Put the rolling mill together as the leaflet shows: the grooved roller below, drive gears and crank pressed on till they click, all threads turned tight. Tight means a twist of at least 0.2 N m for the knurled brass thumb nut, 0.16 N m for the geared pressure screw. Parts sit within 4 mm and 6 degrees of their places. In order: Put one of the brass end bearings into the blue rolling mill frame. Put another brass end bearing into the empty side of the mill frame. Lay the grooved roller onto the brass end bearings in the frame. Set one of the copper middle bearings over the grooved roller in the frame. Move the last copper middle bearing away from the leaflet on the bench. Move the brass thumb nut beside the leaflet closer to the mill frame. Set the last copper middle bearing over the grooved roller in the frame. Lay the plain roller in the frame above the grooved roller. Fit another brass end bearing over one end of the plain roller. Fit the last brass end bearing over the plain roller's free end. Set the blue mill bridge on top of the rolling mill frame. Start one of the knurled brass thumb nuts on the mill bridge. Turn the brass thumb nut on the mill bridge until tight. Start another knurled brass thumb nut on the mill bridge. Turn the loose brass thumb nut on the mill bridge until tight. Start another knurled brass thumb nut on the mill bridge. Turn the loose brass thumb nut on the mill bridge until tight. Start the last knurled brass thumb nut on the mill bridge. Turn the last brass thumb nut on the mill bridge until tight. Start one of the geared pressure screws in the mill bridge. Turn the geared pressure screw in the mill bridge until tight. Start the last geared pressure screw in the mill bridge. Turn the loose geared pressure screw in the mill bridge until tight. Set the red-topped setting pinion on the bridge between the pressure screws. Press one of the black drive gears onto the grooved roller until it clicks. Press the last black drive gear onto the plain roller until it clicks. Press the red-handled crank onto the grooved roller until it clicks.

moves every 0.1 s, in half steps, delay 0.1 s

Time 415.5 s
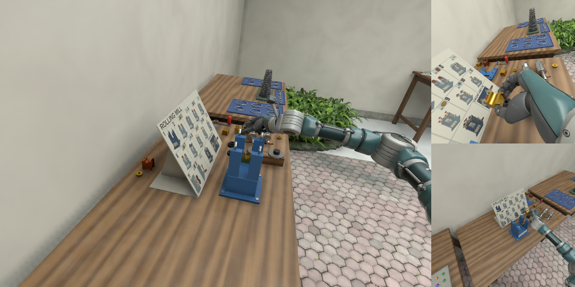C528 R542599472424561521526500596023t515528624i523567625m507567625r490543556l478542551e651580413

hold
hold
hold
hold
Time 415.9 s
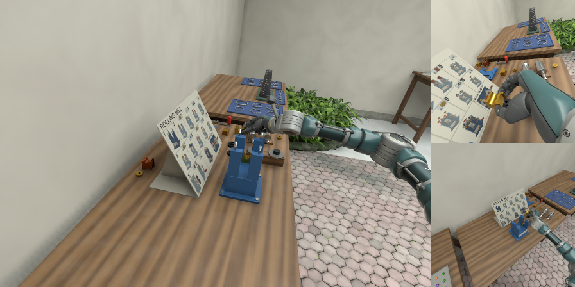C528 R542599473424561521526500596023t515528624i523567625m507567625r490543556l478542551e651580413

hold
hold
R502478493
R502456487
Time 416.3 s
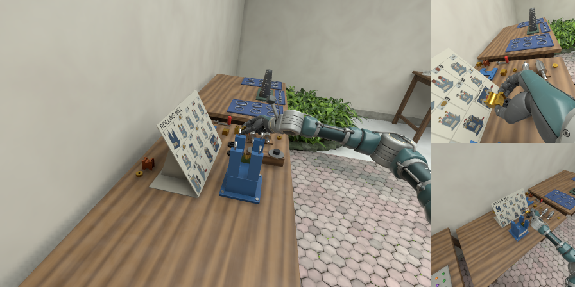C528 R542599472424561521526500596023t515528624i523567625m507567625r490543556l478542551e651580413

R502430472
R502422453500500503500
R503420428496498511500
R506430407493498519500
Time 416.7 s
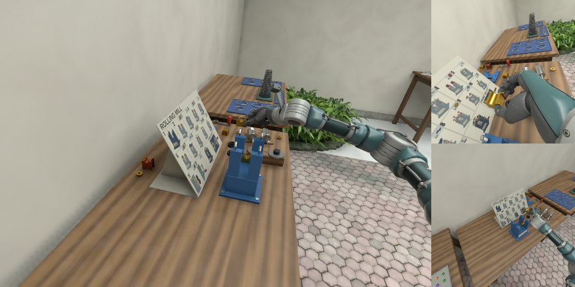C528 R542586466423560520526501596023t515529624i523567625m507567625r490543556l478542551e651579413

R507446393490496525500
R505464384490496528500
R507486380490496528500
R507504380490496525500
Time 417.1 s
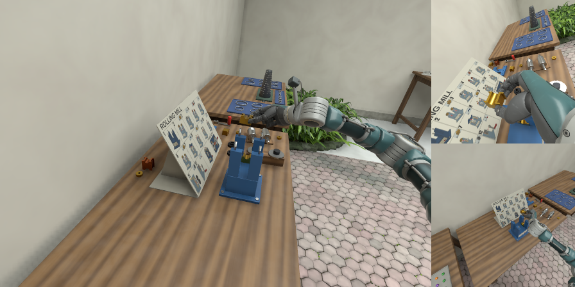C528 R543576444413547516523511597023t515529624i523567625m507567625r490543556l478542551e655580412

R504530393492496515500
R503548412
R501556443498498501500
R502548472
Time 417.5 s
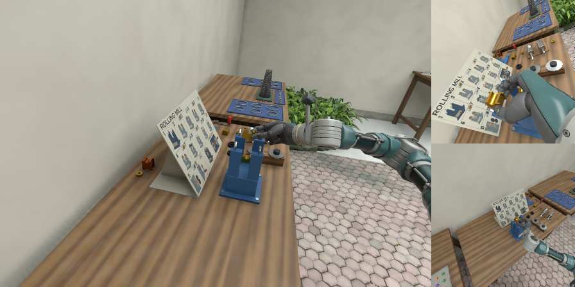C528 R544582424409540512521517596023t515528624i523567625m507567625r490543556l478542551e658581412

R502530490
R503510495
hold
hold
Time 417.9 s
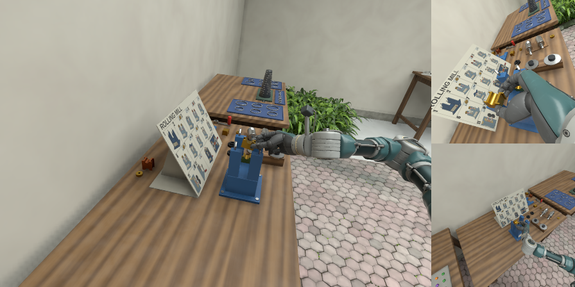C528 R544588422409540512520517596023t515529624i523567625m507567625r490543556l478542551e660581412

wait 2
R502496499
R500496500
hold
R502498499
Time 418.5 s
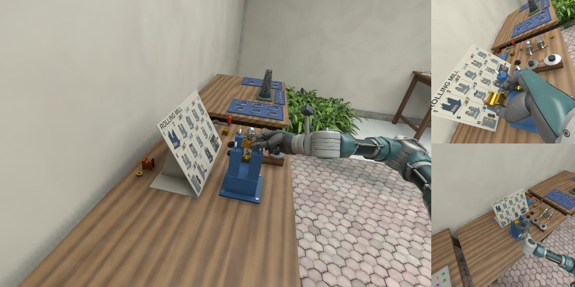C528 R544587423409540512520517596023t515529624i523567625m507567625r490543556l478542551e659581412

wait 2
R503498495
R506500495498500501500
R506506495
R505512496
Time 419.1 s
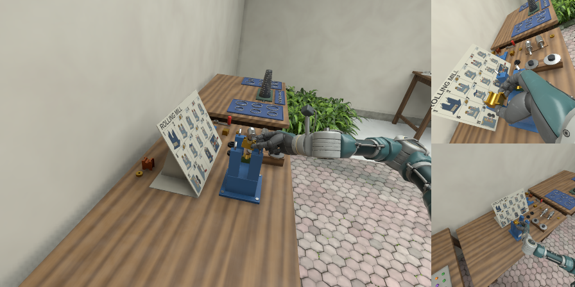C528 R544588422409539512520518596023t515529624i523567625m507567625r490543556l478542551e660582412

R502514496
R500512497
R503506495
R505502493502502499500
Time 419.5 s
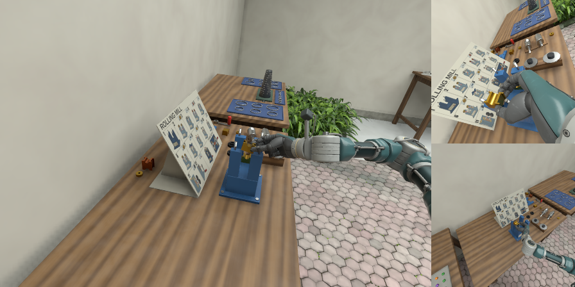C528 R544591422409539512520518596023t515529624i523567625m507567625r490543556l478542551e661582411

R502502493506502492500
R496504493511500482500t504522493i499487496m499489496
R498504494508500485500
hold
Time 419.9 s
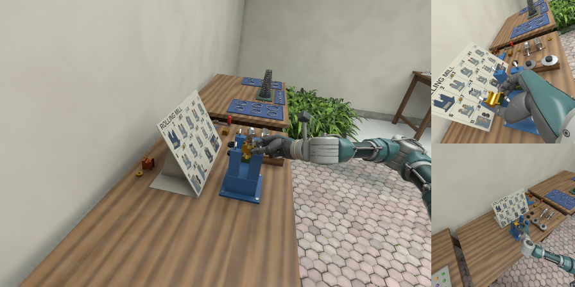C528 R544592422412546514522512597023t515529624i524567625m506568625r490543556l478542551e659581412

hold
hold
R499502496508500488500
R498508494514500477500
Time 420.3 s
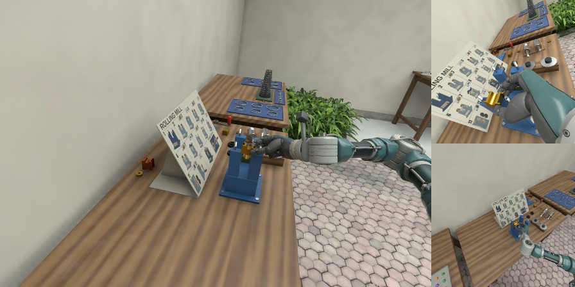C528 R544592422413547515522511597023t515528624i524567625m506567625r490543556l478542551e658581412

R496522495514500480500
R499538496
R502554496
R503562497500500500500
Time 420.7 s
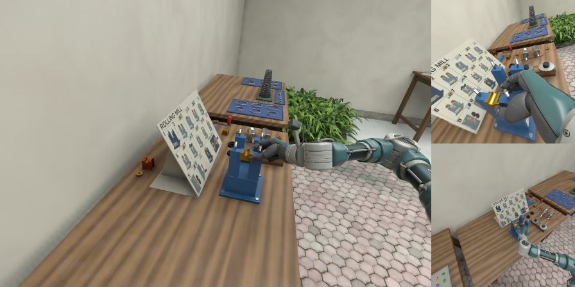C528 R544599421419555519523501597023t515528624i524567625m506567625r490543556l478542551e654581413

R503566497
R503562497
R503548497
R503534495
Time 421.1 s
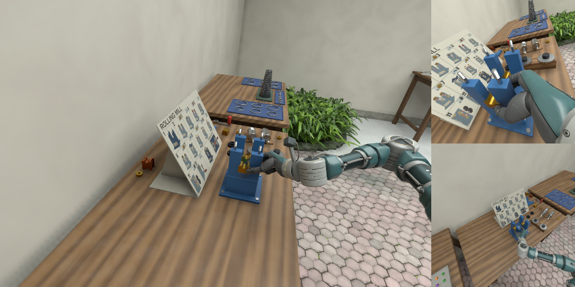C528 R544612421419555518523501597023t515528624i524567625m506567625r490543556l478542551e654582413

R503522495
R502518496
R502510496
hold
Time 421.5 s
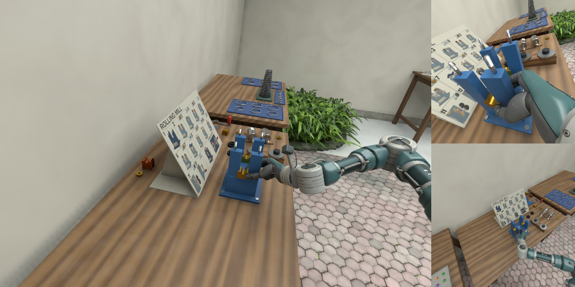C528 R544617421419555519523501597023t516528624i524567625m506567625r490543556l478542551e654582413

hold
R505500496t502517495i498490497m500492497
R505498496t501506499i499497499m500497499
Rt500499500i500501500m500501500
R505498496t500499500i500501500
R505496496t500498500i500501500m500501500
R507496496t500498500i500502500m500502500
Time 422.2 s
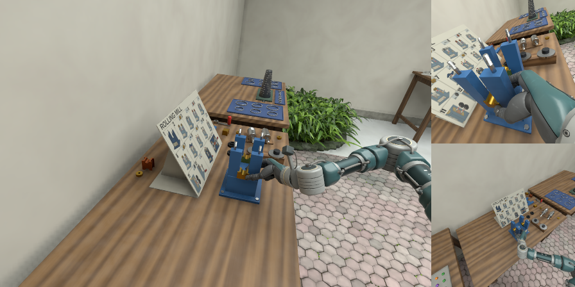C528 R544617421419555518523501597027t516527624i524569625m507569625r490543556l478542551e654582413

R510492496t500493500i500505500m500505500r500499501l500499501
R514490495t500488500i500511500m500511500r500499502l500500503
R523484493t500489500i500509500m500509500r500498506l500499504
R532476491r500499504l501498506
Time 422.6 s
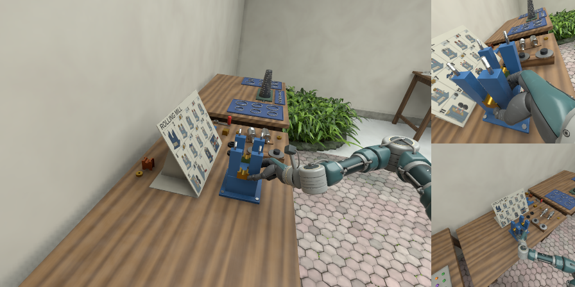C528 R546616421419555518523501597039t515521624i524575625m507575625r490542557l478541552e656582412

R540460489r500498504
R542442487r500498503l500499502
R529418491r500499503l500500502
R512398495
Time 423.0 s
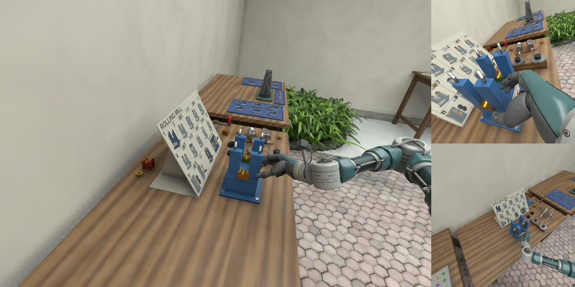C528 R554607419419555519523501597051t515514624i524580625m507580625r490539563l478540557e665582410

R500386497r500500502
R499384498r500500502
R500392497r500501501l501499501
R500404497r500501501
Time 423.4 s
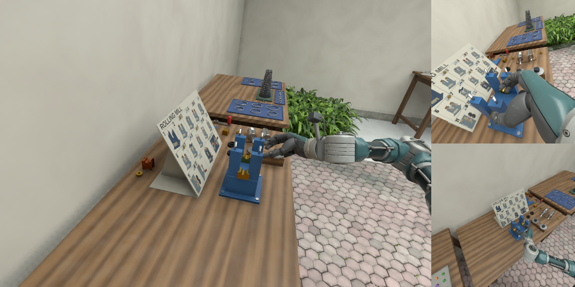C528 R555584419419556518523501597051t515514624i524580625m507580625r490539565l478540559e661581411

R500424497
R500446497
R500470497
hold
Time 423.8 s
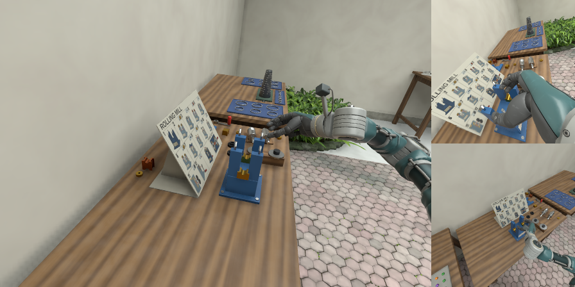C528 R554571418419556518522501597051t515514624i524580625m507580625r490540566l479539560e657579412

hold
hold
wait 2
B500497501
B499494503
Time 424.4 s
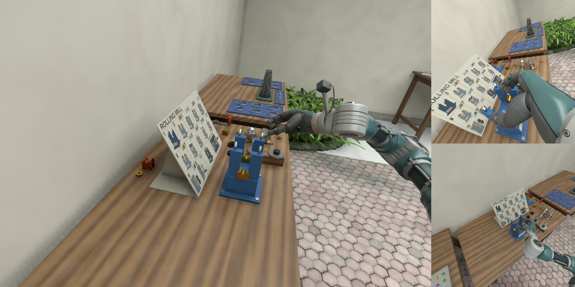C528 R554570419419556518523501597051t515514624i524580625m507580625r490540566l479539560e656579412

B498489506
B498484508
B497479510
B497476512
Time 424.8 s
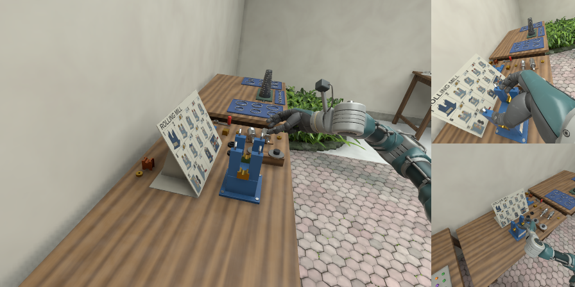C528 R554570421419555517521501598051t515514624i524580625m507580625r490540566l479539560e656579418

B496472514
B496468516
B496464518
B495461520
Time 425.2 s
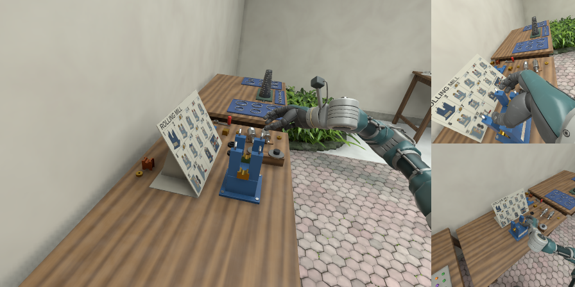C528 R553570428418556514518501598051t515514624i524580625m507580625r490540566l479539560e655579427

B495457521
B494454523
B494452524
B494450526
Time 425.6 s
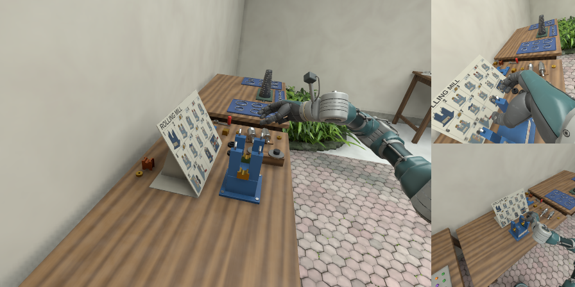C528 R550570438417555509512501599051t515514624i524580625m507580625r490540566l479539560e652579443

B494447526
B494445527
B494444528
B494444528
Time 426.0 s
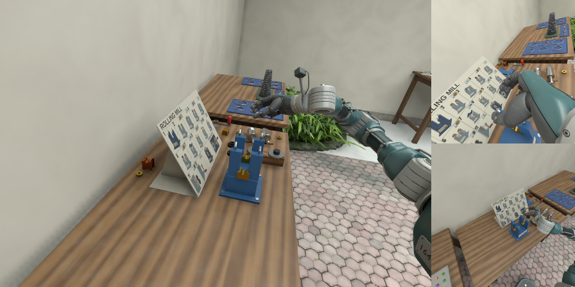C528 R546570451417556503504501600051t515514624i524580625m507580625r490540566l479539560e647579464

B493443529
B493443529
B493443529
B494444528
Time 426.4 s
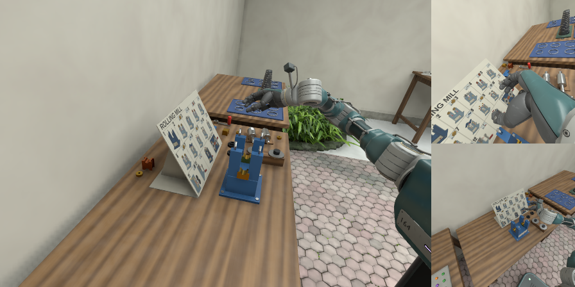C528 R540570464417556496496501600051t515514624i524580625m507580625r490540566l479539560e639579485

B494444528
B494446527
B493447526
B494450525
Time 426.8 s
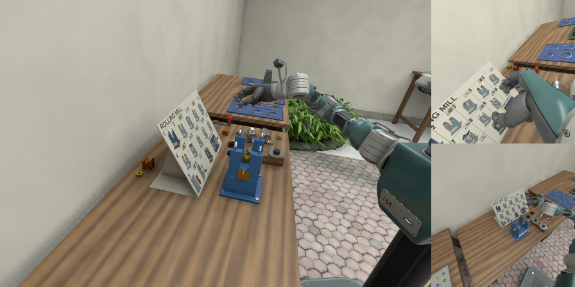C528 R533570477417556489488501599051t515514624i524580625m507580625r490540566l479539560e631579506

B494452525
B495455523
B495457521
B495460519
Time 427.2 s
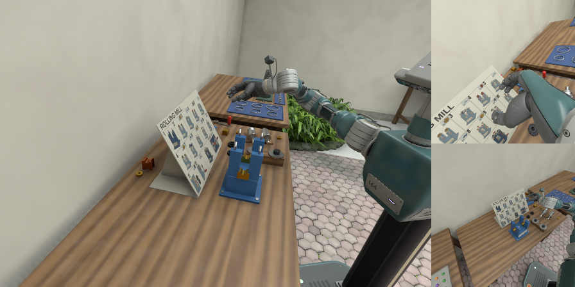C528 R526570487418556484481501598051t515514624i524580625m507580625r490540566l479539560e622579523

B495464518
B496468517
B496472515
B497476512
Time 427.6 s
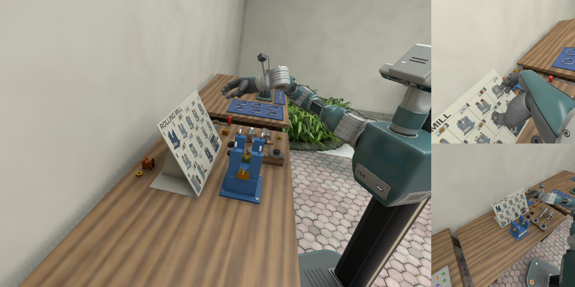C528 R521570496419555479476501597051t515514624i524580625m507580625r490540566l479539560e614579536

B497480510
B498484507
B498489506
B499494503
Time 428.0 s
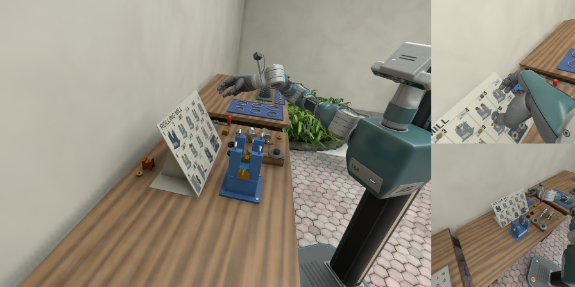C528 R517570500420556477473501596051t515514624i524580625m507580625r490540566l479539560e609579543

hold
hold
hold
hold
